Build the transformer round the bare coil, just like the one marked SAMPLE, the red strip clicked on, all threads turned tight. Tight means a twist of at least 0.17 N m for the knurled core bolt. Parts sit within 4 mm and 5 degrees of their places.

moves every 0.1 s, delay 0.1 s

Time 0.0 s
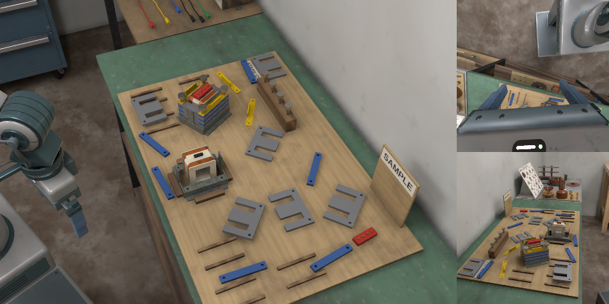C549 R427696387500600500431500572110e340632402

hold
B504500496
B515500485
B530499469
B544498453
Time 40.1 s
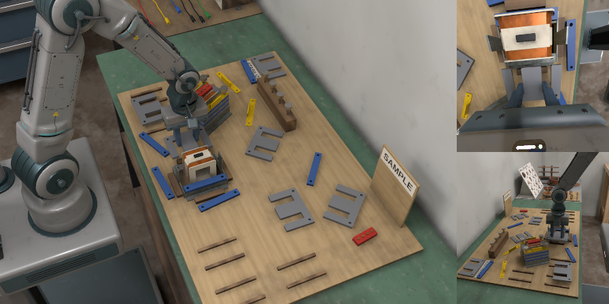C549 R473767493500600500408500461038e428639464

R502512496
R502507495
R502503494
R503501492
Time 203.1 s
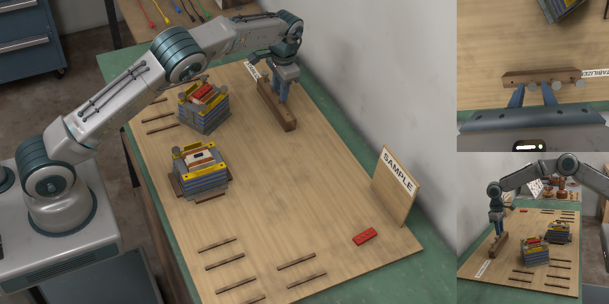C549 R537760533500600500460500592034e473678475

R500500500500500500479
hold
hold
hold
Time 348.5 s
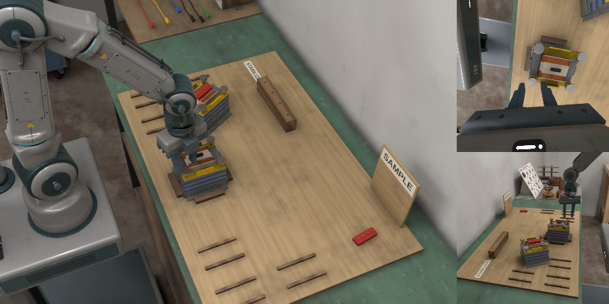C549 R474750459500600500579500561032e411631443

hold
R500507500
R500513500
R499515500
R500511500
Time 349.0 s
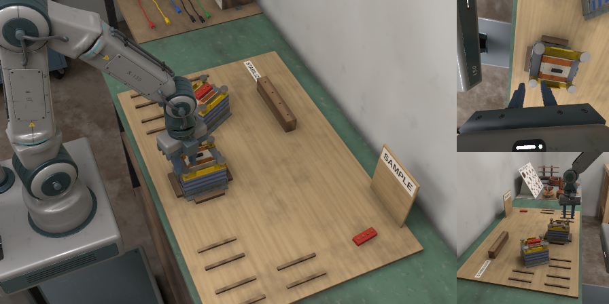C549 R474753459499600500579500561032e414632445

R500506500
R500503500
R500501500
hold
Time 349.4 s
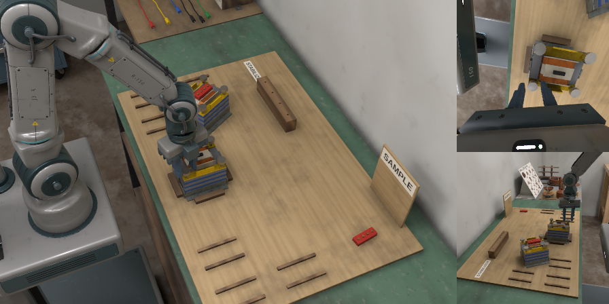C549 R474755459500600500579500561032e415632446

hold
R500500500500500500468
hold
hold
hold
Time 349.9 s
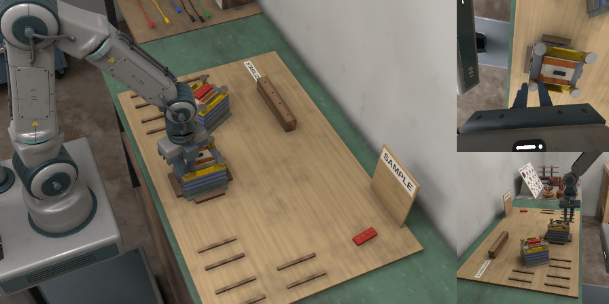C549 R474755459500600500579500561020e415632446

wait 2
R500500500500506500500
R500500500500511500500
R500500500500514500500
R500500500500515500500
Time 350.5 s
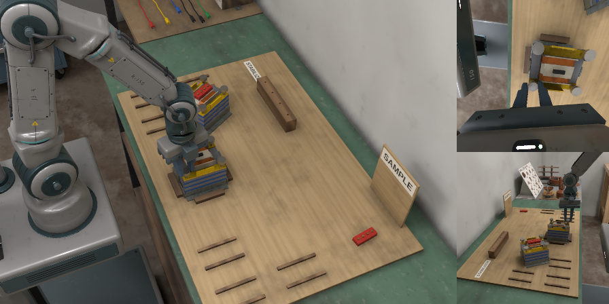C549 R474755459500600500585500553020e415632446

R500500500500515500500
R500500500500514500500
R500500500500495500500
hold
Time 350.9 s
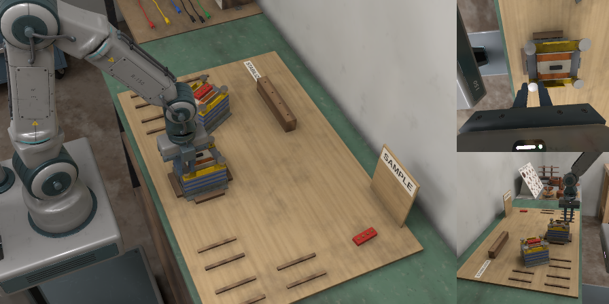C549 R474755459500600500593500537020e415632446

hold
hold
hold
R500500500500507500500
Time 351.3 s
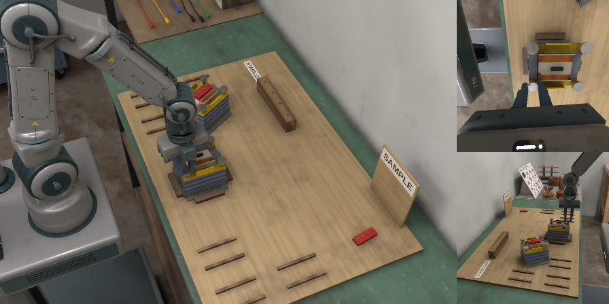C549 R474755459500600500589500546020e415632446

R500500500500514500500
R500500500500519500500
R500500500500519500500
R500500499500519500500
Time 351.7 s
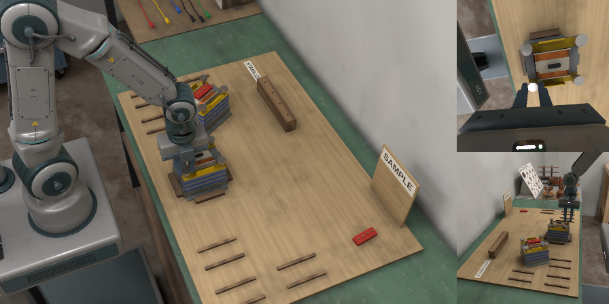C549 R474755459500600500597500526020e415632446

R500500499500519500500
R500500500500520500500
R500500500500518500500
R500500500500511500500
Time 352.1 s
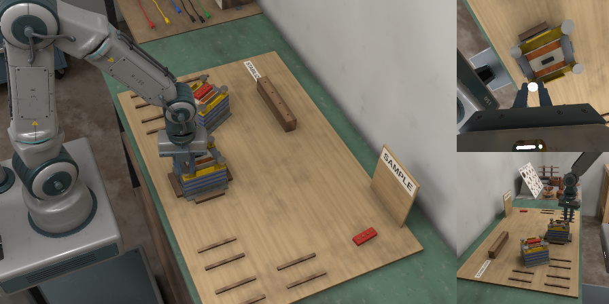C549 R474755459500600500600500500020e415632446

hold
hold
R500500500500501500510
R500500500500501500509
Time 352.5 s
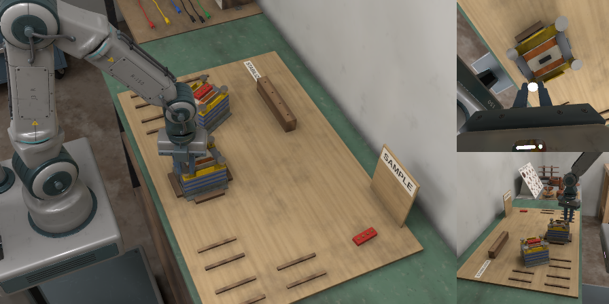C549 R474755459500600500600500497030e415632446

hold
hold
R500499500
R501492499500499500500
R505486498500497500500
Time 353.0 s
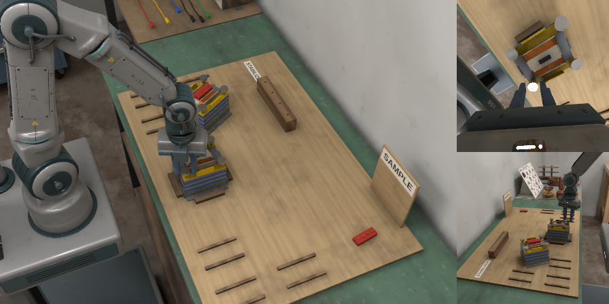C549 R474755459500600500600500496029e414632445

R517488495500490500500
R532497491500482499500
R549505485500472499500
R561509481501465498507
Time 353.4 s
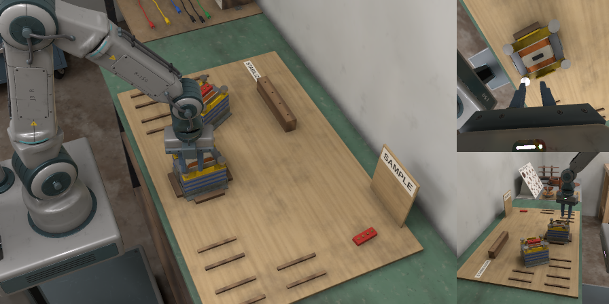C549 R483752457501600500599499514029e421634448

R568511479500462498500
R569511478500461498500
R568510479500460497500
R568510479500460497500
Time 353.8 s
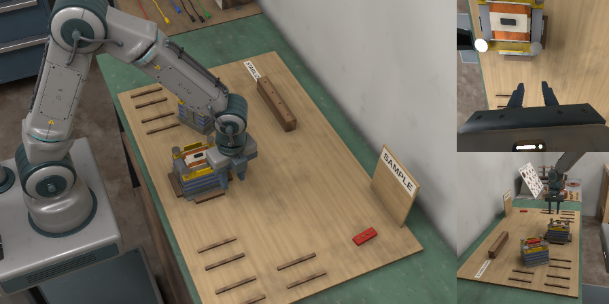C549 R510756448502600502578498562036e443642450

R568511479500461497500
R569511479499461497500
R569510478499460496500
R569510479499460496500
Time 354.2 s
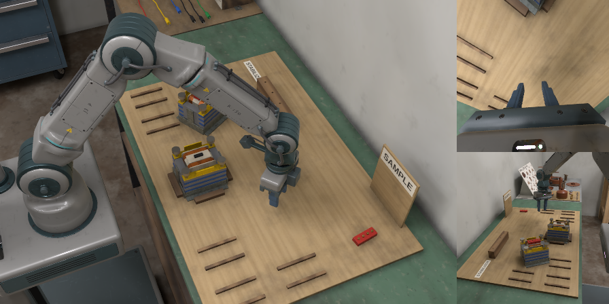C549 R537760440503600503534496594036e463655443

R569510479499461496500
R568511480499461496500
R563509481499464496500
R558509482498467496500
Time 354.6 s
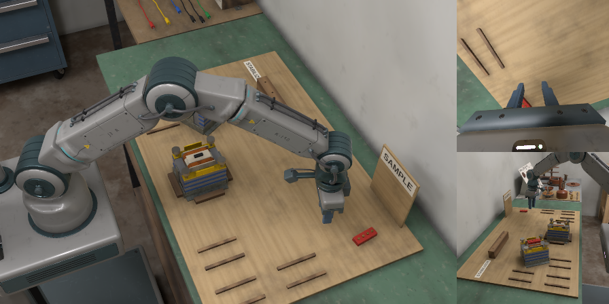C549 R564765431505600504480497598036e480676433

R547507486498474497500
R534505491499481497500
R519502495500489498500
hold
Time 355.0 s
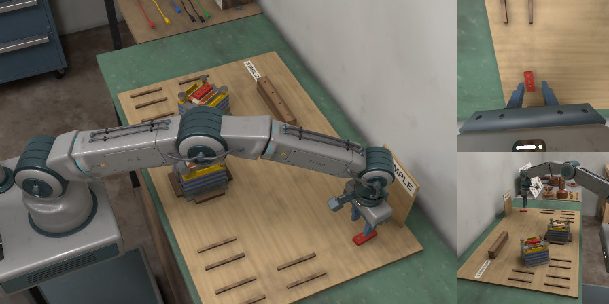C549 R581767426507600505449500586036e490697429

hold
hold
hold
R502508501
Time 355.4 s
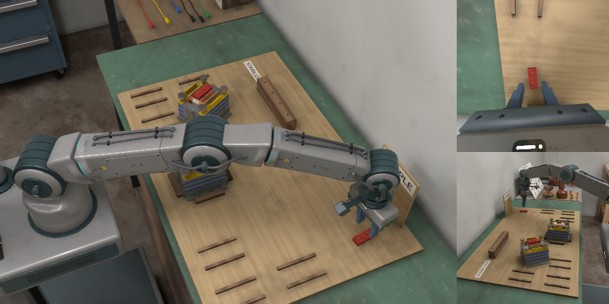C549 R581767425507600505447500585036e490698429

R504517502
R503523502
R501521501
R499517500
